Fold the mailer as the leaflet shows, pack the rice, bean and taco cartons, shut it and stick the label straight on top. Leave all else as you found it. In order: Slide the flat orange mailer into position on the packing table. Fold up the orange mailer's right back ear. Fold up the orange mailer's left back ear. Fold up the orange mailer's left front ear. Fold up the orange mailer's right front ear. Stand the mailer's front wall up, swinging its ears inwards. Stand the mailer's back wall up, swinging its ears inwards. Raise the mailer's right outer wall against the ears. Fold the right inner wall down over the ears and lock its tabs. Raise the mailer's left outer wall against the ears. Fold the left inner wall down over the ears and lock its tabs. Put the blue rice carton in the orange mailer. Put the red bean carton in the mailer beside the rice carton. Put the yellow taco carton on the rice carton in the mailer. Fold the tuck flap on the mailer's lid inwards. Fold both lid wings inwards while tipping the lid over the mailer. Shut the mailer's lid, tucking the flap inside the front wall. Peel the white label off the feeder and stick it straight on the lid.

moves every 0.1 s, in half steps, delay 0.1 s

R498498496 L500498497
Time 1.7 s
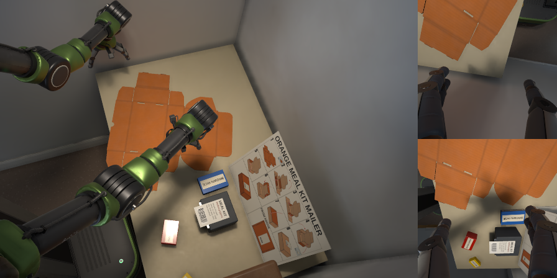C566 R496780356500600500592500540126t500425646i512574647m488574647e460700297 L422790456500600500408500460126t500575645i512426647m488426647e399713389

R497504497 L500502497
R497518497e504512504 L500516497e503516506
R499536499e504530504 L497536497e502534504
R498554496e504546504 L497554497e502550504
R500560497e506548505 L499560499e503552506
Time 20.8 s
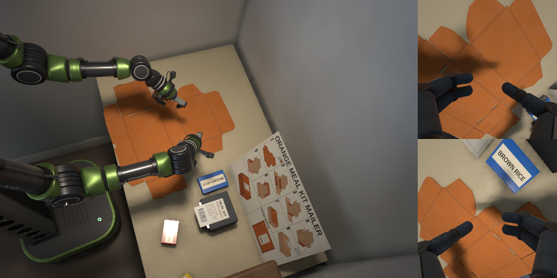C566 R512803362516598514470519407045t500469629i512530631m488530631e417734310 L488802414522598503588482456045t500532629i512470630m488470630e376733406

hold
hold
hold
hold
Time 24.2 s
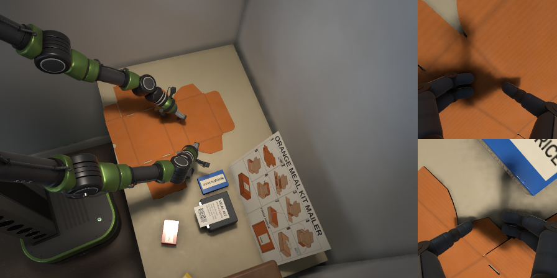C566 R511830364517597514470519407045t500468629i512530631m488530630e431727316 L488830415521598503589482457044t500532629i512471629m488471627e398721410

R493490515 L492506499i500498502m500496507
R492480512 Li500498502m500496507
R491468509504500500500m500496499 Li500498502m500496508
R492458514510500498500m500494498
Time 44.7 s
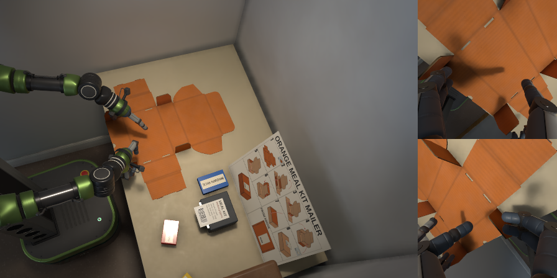C566 R455810357523591534474539412045t500469629i512530631m488531631e365735288 L446809398522598502588481457126t500574646i512428647m488428647e334738400

Lm500498500
Rt500497504i500503503m500502503
Rt500485512i500514511m500513511
Rt500470516i500530516m500529516
Rt500466512i500536512m500536512
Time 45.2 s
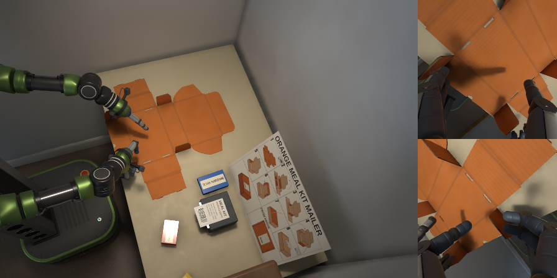C566 R455810357523591534474539412064t500459638i512540639m488540639e365735288 L446809398522598502588481457126t500575645i512426647m488426647e334738400

Rt500474504i500524505m500524505
Ri500512500m500513500
Rt500493499i500505499m500505499
Rm500503499
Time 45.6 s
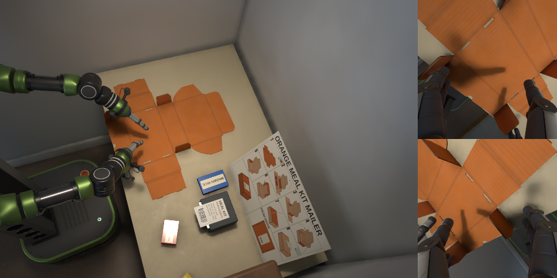C566 R455810357523591534474539412126t500426646i512572647m488573647e365735288 L446809398522598502588481458126t500575645i512426647m488426647e334738400

Rt500501500i500499500m500499500 Lt500498500i500502500m500502500
R495494498500498496500t500511500i500490500m500491500 L504494506501502498500t500490500i500510500m500510500
R490486498496494489500t500512500i500488500m500488500 L510486511503506499500t500488500i500512500m500512500
R485486495495492482500t500511499i500489499m500490499 L516484518502510501500t500489499i500510499m500510499
R483490494494492480500t500511499i500489499m500490499 L521488522504514502500t500489499i500510499m500510499
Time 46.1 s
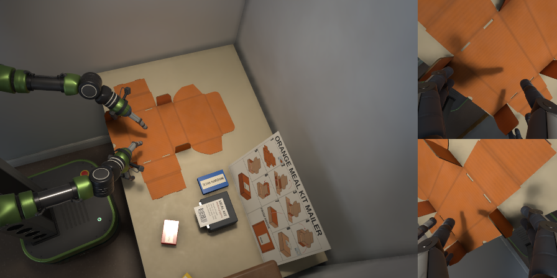C566 R454809357526591533477539411109t500436646i512562647m488563647e363734287 L448807399523597502588481456111t500564646i512437647m488437647e336738400

R481498494495492478500t500511500i500489500m500489500 L523494526504516502500t500488500i500511500m500511500
R483502494495492478500t500512500i500488500m500488500 L523496526504516502500t500487500i500512500m500512500
R483504494494490480500t500513500i500487500m500488500 L525498527504516502500t500487500i500512500m500512500
R483504494494490480500t500512500i500488500m500488500 L523500526503516503500t500488500i500512500m500511500
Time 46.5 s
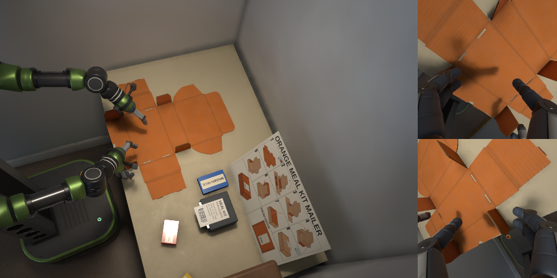C566 R452808356536588532487538409082t500450645i512548646m488549647e360733283 L451806403522598502583483448083t500550645i512450647m488450647e341739400

R483504494494490480500t500512500i500488500m500488500 L524500529504516502500t500488500i500512500m500512500
R481506494495492478500t500503500i500499500m500498500 L523500526504516502500t500495500i500511500m500512500
R483504494493492477500t500511498i500492499m500492499 L523500528504516502500t500495500i500505500m500505500
R481504494493492477500t500505500i500496500m500495500 L523500526504516502500t500499500i500501500
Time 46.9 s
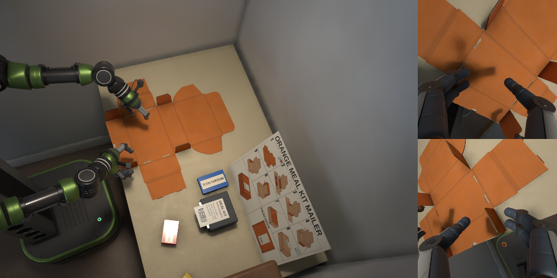C566 R449809355545584531496536407061t500461645i512538646m488539647e358731279 L456807408521598502578485440057t500538645i512464647m488464647e348739401

R483504494494492480500i500496500m500495500 L523500526504516502500t500490499i500506499m500506499
R483504494494492480500t500508499i500493499m500493499 L525500527504516502500t500499500i500501500m500501500
R483504494494490480500t500499500i500499500m500499500 L525500527504516502500t500491499i500507499m500507499
R481504494495490478500 L525500527504516502500t500502500i500500501m500499500
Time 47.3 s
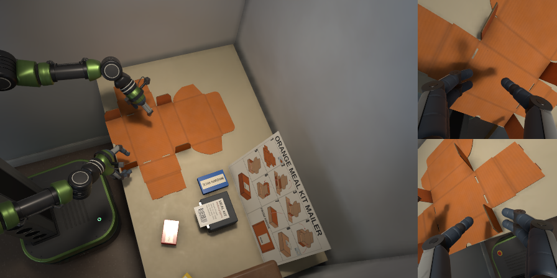C566 R447810354553579530505532405044t500470645i512531646m488532646e357730275 L460807413520598502572487432049t500533645i512467646m488467646e355738403

R483504494495490478500t500496501 L523500526504516502500i500499500m500499500
R483504494495492478500 L523500528504516502500t500504501
R483504494492492479500 L523500528504516502500i500499500
R482506492492492479500 L523500526503516503500
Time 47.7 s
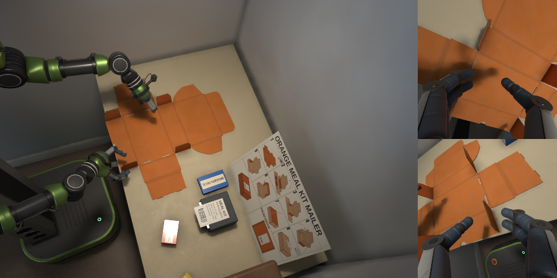C566 R444810353562573530514527405050t500466645i512532646m488533646e357729271 L464807417519598503566489425050t500534645i512467646m488467646e362737406

R484506493494492480500 L523500526503516503500
R483504494495490478500 L525498527504516502500
R483504494495490478500 L523498526504516502500
R483504494493490477500 L523500526504516502500
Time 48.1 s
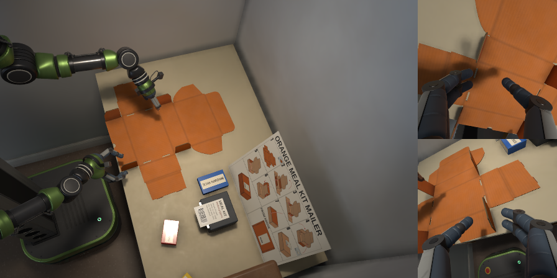C566 R442811352569566531522521405050t500466645i512532646m488533646e359728268 L469807422518598503558492419051t500535646i512467647m488467646e369735409

R483504494495492478500 L523500526504516502500
R483504494495492478500 L523500526502516501500
R483504494495492478500 L523500526502516501500
R483504494493490477500 L523500526504516502500
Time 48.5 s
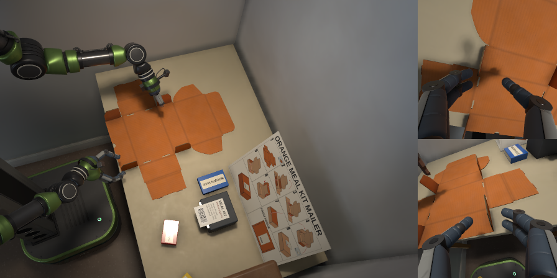C566 R439812351575558532529515406050t500466645i512532646m488533646e362727264 L473808426517598503550493414051t500535646i512467647m488467646e377732412

R485506493492490479500 L524502529504516502500
R487506494492492479500 L524504529504516502500
R493508497494494480500 L522508525504514502500
R496508500497494483500 L518510519504512502500
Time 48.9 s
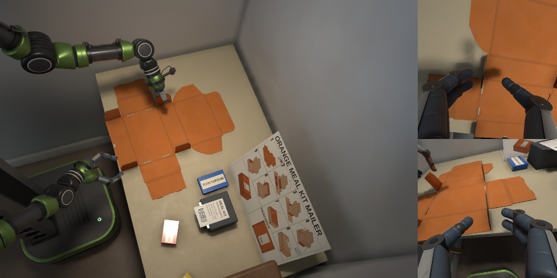C566 R437813350580550534536507407050t500466645i512532646m488533646e366728261 L478808431516599503542496409051t500535646i512467647m488467646e385728416

R499506502498496490500 L510508511
hold
R499500502
hold
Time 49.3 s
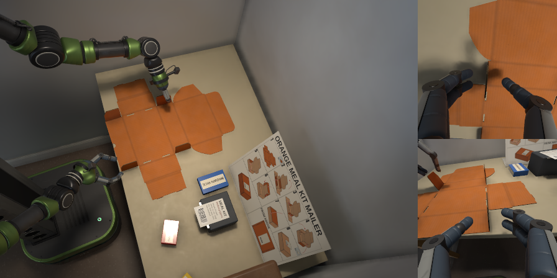C566 R437814351582546535538503408050t500466645i512532646m488533646e367728262 L480810433516599503538497408051t500535646i512467647m488467646e388726418

hold
R509502504t500502500i500499500m500499500 L500514500498500499500t500498500i500502500m500501500
R518508508t500510500i500491500m500490500 L502530501t500490500i500510500m500510500
R526512512t500504499i500498500m500497500 L505542502496500498500t500494500i500505500m500504500
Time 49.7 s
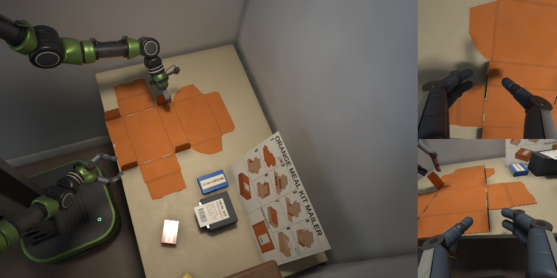C566 R438814351582545535538503407048t500467646i512532646m488532646e366729265 L480811433516599503538497408049t500533646i512468647m488468646e390725419

R526516512497500501500t500514496i500489498m500489498 L505546502t500490498i500507499m500507499
R527516512t500505500i500496500m500495500 L507546503496500498500t500496500i500503500m500503500
R526514512i500496501 L504542500t500496500i500504500m500504500
R516510507499500502500t500498502i500500501m500500501 L502528501498500499500i500504501m500504501
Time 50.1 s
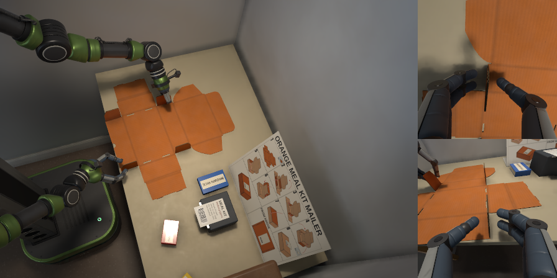C566 R443817353582546535538503407028t500478644i512523646m488523646e365731271 L481819434516599501538495408032t500524645i512475646m488475646e399718422

R507504503t500511497i500491498m500491498 Lt500493498i500505499m500505499
Rt500501500i500498500m500498500 Lt500482493i500513496m500513496
Rt500507498i500494499m500495499 Lt500497499i500503499m500502499
Rt500499502i500500501m500499501 Lt500492497i500508498m500507498
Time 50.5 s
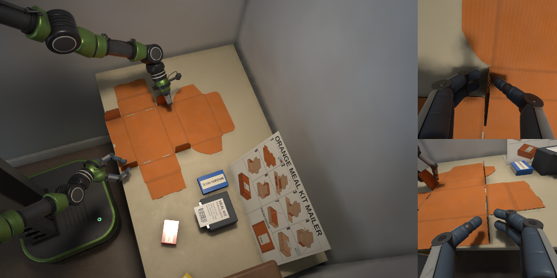C566 R445818354581547534538503407021t500482644i512519646m488519646e365731273 L482822434517599501538494408011t500512642i512484644m488484644e403714424

Rt500502501i500497501m500497501 Lt500503504i500500502m500500502
Rt500502501i500497501m500497501 Lt500502503m500500502
Rt500504500i500496500m500496500 Lt500502503i500501502m500500502
Rt500504500i500495500m500495500 Lt500498501i500503501m500503501
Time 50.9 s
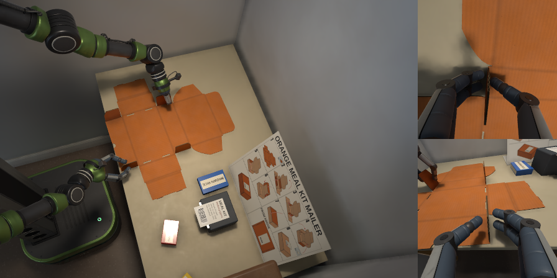C566 R445818354581547534538503407015t500484645i512516647m488516647e365731273 L481822434517599501538494408013t500514645i512485646m488484646e403714424

Rt500504500i500495500m500495500 Lt500496500i500504500m500504500
Rt500504500i500495500m500495500 Lt500496500i500505500m500505500
Rt500504500i500495500m500495500 Lt500496500i500505500m500505500
Rt500504500i500495500m500495500 Lt500496500i500505500m500504500
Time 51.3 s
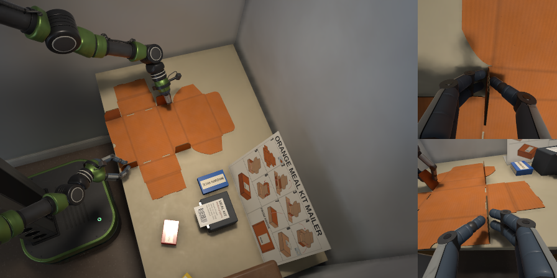C566 R445818354581547534538503407004t500489645i512511647m488510647e365731273 L482822434517599501538494408004t500510645i512490647m488489646e403714424

Rt500504500i500495500m500495500 Lt500496500i500505500m500505500
Rt500504498i500496498m500496498 Lt500501500i500500499m500505500
Rt500516491i500487493m500487493 Lt500495498i500505498m500504499
Rt500526483i500479488m500479488 Lt500482490i500515493m500512493
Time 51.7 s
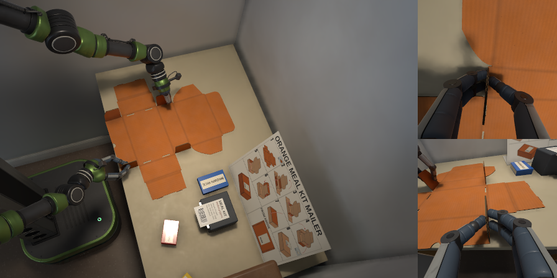C566 R445818354581547534538503407000t500491645i512508647m488507647e365731273 L481822434517599501538494408001t500510646i512492647m488492647e403714424

Rt500529481i500477487m500477487 Lt500471482i500523488m500520488
Ri500477487m500477487 Lt500469479i500525486m500523486
R497498501499498502500t500527482 L496496498501500498500t500471480m500523487
R502494505495498511500 L495494496504500491500t500472481
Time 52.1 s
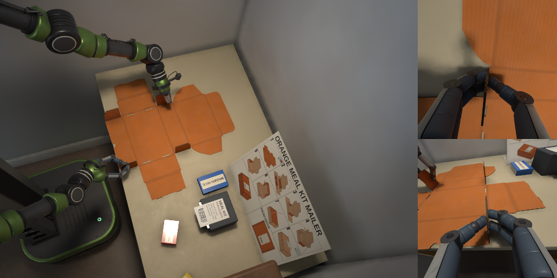C566 R445818354581547534538503407000t500493644i512507646m488506646e365731273 L482822434517599501538494408000t500507644i512493646m488493646e402714424

R507488508491498520500 L490492493508500482500
R515482511489500528500 L486488492511500476500
R517480510487500534500 L482486492512500473500
R522482510485500537500 L483486490511500470500
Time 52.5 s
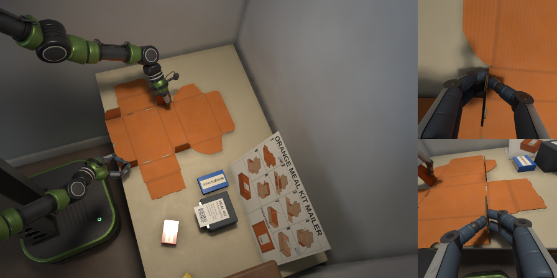C566 R446816355575557533538503408000t500493644i512506645m488507646e362731274 L481821433526596505538495408000t500506644i512493646m488493646e388726418

R526484510483500538500 L483488490513500466500
R528484511482500540500 L483488490514500465500
R530486511481500542500m500474486 L479488488516500465500
R530486511480502544500 L477488487516500465500
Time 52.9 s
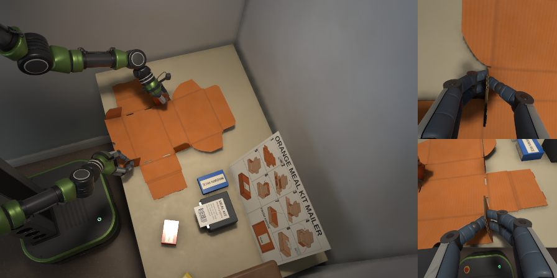C566 R450814356560575527538502408000t500493643i512506645m488508646e362733280 L479818432543589513537495407000t500507644i512493647m488493645e374733412

R530488511480502544500i500479489m500474485 L478490486516500465500
R532490512481502542500 L478492486515500463500
R531492514483500543500 L478494486515500463500
R531494514483500543500 L477494487515500463500
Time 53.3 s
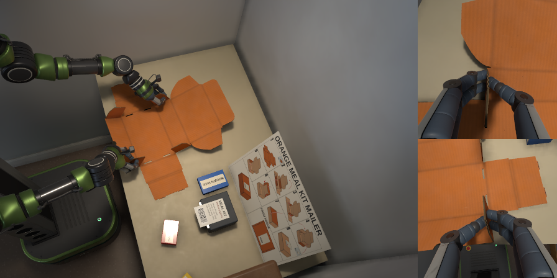C566 R454813358540590516537500407000t500493643i512506645m488508646e371736288 L476817431560578521537497407000t500507644i512493647m488493645e362737407

R530496516482500545500 L477496487516500464500t500472482i500526485
R530496516482500545500 L475496487516500464500
R530500516483500543500 L475498487516500464500
R532504517485500544500 L475500487516500464500
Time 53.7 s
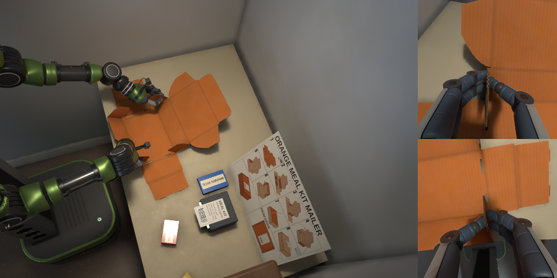C566 R459813359516599506537500407000t500493643i512506645m488508646e386739298 L473815430574562527536498407000t500507644i512493647m488493645e355738404

R536508518486498542500 L473502488516500464500
R534512517487498538500 L474502488515500467500
R523510513 L480500491510500478500
R511506509497500512500
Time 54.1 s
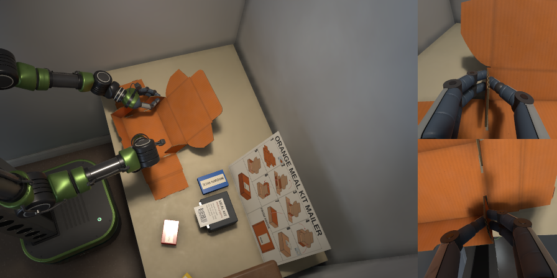C566 R464814362493600497538500407000t500493643i512506645m488508646e402738307 L469815428584544532536499407000t500507644i512493647m488493645e352738403

R502502505
R498500504
hold
Rt500523486i500482491m500477488 L497502497t500475485i500524487m500520490
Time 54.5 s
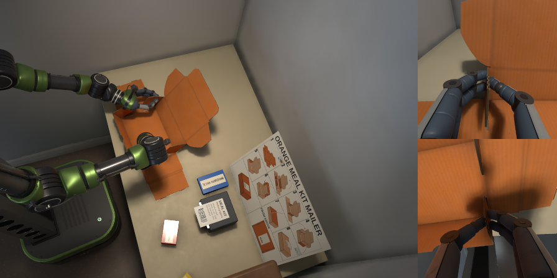C566 R465815362490599496538500407000t500493643i512506645m488508646e404737308 L469815428585541533537499407000t500507644i512493647m488493645e351738403

R501502503t500520489i500485493m500479490 L493504497498500504500t500479488i500521489m500517492
R502506501503498499500t500517491i500487494m500482491 L489504495497498507500t500481490i500519490m500514493
R505508502503496499500t500515492i500489495m500483492 L482502492495496511500t500483491i500518491m500513494
R509510504t500514493m500484493 L477502487495496511500t500484492i500516492m500511495
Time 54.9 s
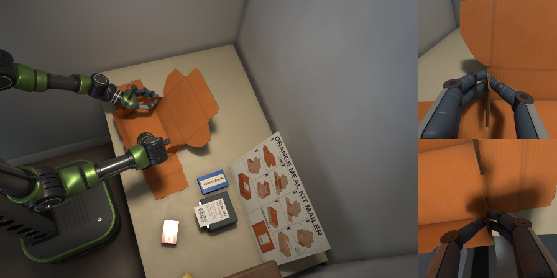C566 R465815362490599496538500408000t500493644i512506645m488508646e404737308 L468816428584544533537499407000t500507644i512493647m488493645e350739402

R511512505500496500500t500513494i500490496m500485494 L474502484495496511500t500485492
R511514505500496500500i500491496m500486494 L474504484495496511500t500485493i500515493m500510496
R511516505t500512494 L475506482494496513500t500486493i500514493
R510516507503496499500 L474510484496496514500
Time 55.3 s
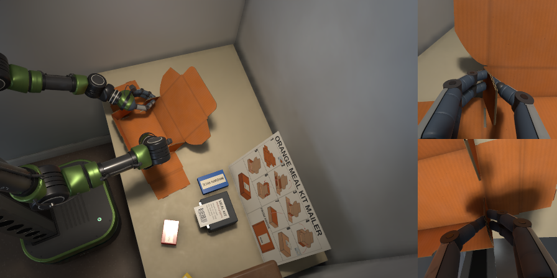C566 R467816362490599495540499408000t500493644i512506646m488508646e407736310 L465816426580550535540499408000t500508645i512493646m488493646e345739401

R508516506503496499500t500512495i500492496 L474514484496498514500i500513494m500510496
R506514505503496499500t500511495 L476516485496498514500
R505510504 L482514487t500486493m500509496
hold
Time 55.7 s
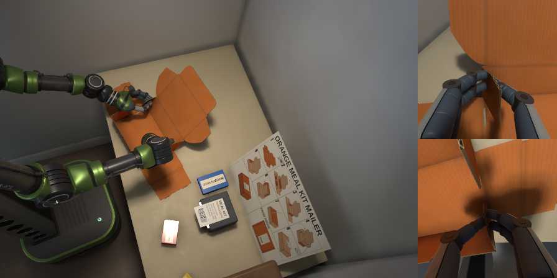C566 R469818363490599495542499409000t500492644i512506646m488509645e410736311 L462816425575555536543500409000t500508645i512492646m488493646e343739400

Lt500485492i500512495m500510495
Ri500494498m500485495 Lm500510496
hold
Rm500484494 L492510494t500480489i500517492m500513494
L495504498t500471481i500525487m500521489
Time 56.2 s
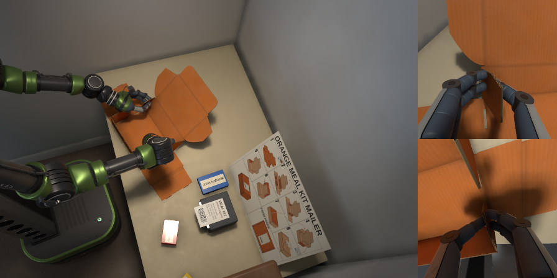C566 R469819363490599495542499409000t500492644i512506646m488510646e410736311 L461816425575556536543500410000t500508645i512492646m488493645e342739400

L501498503496502505500t500469479i500526486m500523488
L515498507492502512500
L528500511488502521500
L537502515488502527500t500471480
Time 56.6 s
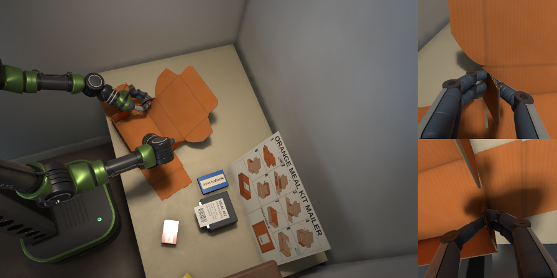C566 R469819363490599494543499409000t500492644i512506646m488510646e410736311 L462816426572560534543500410000t500507645i512492646m488494645e344739401

L539504515487502529500
L539504515487500529500
L539504515487500529500t500472481i500527485
L539504515487500529500
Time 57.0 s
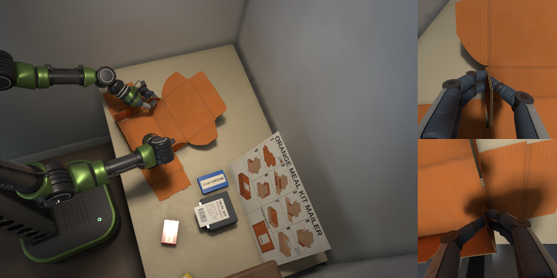C566 R469819363490599495542499409000t500492644i512506646m488509646e410736311 L469817428562573529542500409000t500506644i512492646m488493645e355738404

L537504515488500527500
L532504512489500524500
L525502509491500520500t500481490i500518491m500515493
Ri500492496m500487494 L513498506491500520500t500496498i500505498m500504498
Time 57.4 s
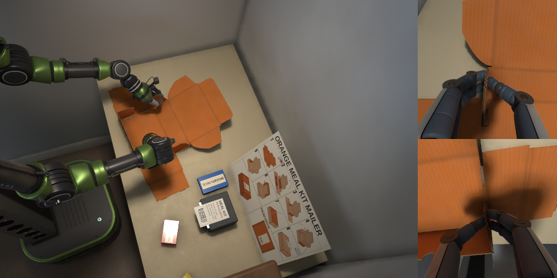C566 R470819363490599495542499409000t500492644i512506646m488508646e410736311 L475818431549584523542500409000t500506643i512492646m488493645e366736408

L506496505489500524500t500501500i500499500m500499500
L503494503484500530500t500502500i500498500m500498500
L504494502482500536500t500503500i500497500m500497500
L505494502482500540500t500505500i500494500m500496500
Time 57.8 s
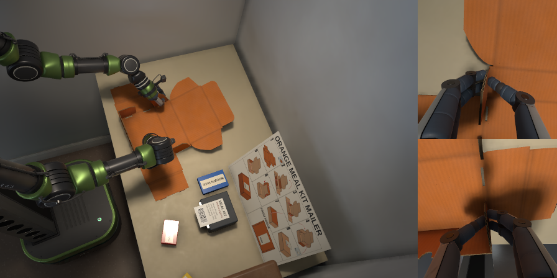C566 R470818363491599495542499409000t500492644i512506646m488507645e410736311 L476818431536592517542500409002t500509644i512490647m488490646e375733412

L505496502481500542500t500508501i500493500m500494500
L505496504481500542500
L503494503483500538500t500505501m500496500
L502494501488500526500
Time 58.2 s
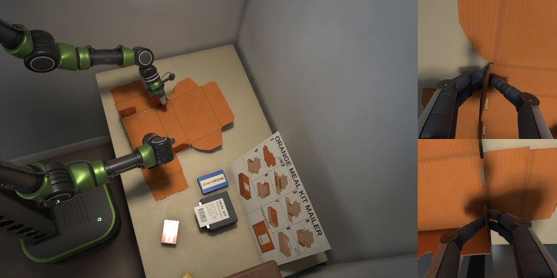C566 R470819363491599495542499409000t500492644i512506646m488507645e410736311 L477818432513599506543500409015t500516645i512483647m488485646e391724418

hold
Rm500488495
L496498498
hold
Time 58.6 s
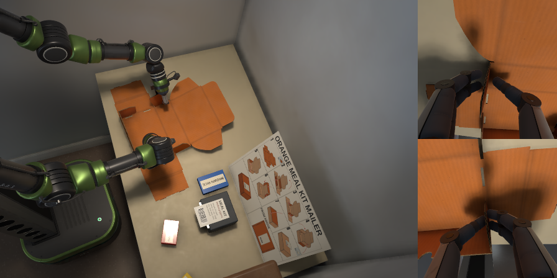C566 R470819363491599495542499409000t500492644i512506646m488507645e410736311 L477818432505600502542500409018t500518645i512483647m488483646e395721419

hold
hold
L499500502492502499500
L501502503486504498500t500496500i500504500m500503500
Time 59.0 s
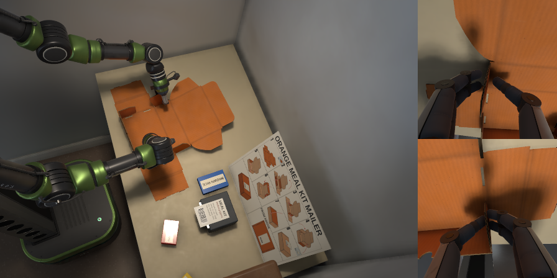C566 R470818363491599495542499409000t500492644i512506646m488507645e410736311 L477818432505600502542500409018t500518645i512483647m488483646e395721420

L500500504486504496500t500495500i500505500m500504501
L499500502492502499500i500505500
Lt500495500i500505500m500505500
Lt500495500i500505500m500506500
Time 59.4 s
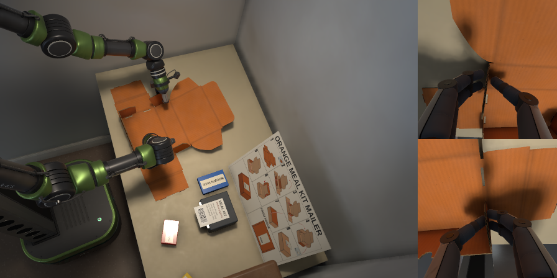C566 R470819363491599495542499409000t500492644i512506646m488507645e410736311 L477819432506600495541493409009t500513645i512487647m488487647e399718423

Lt500495500i500505500m500506500
Lt500495500i500506500m500505500
Lt500499499i500501499m500501499
Lt500488494i500509495m500510495
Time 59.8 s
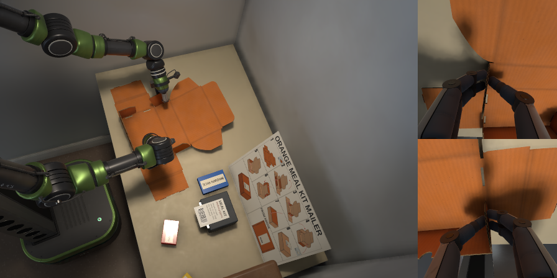C566 R470818363491599495542499409000t500492644i512506646m488507645e410736311 L477818432506600495541493409000t500509646i512492647m488491647e399717423

Lt500477486i500518490m500519490
L496496498501500498500t500471480i500524486m500525486
L492494494506500487500t500472481
L484490491513500477500t500473482
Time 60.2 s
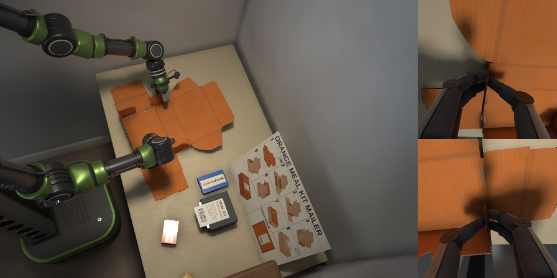C566 R470819363491599495542499409000t500492644i512506646m488507645e410736311 L477818432506600495541493409000t500506644i512493646m488492646e397719422

L478488486517500466500
L473486486520498461500
L472488483522498457500
L472488483522498457500
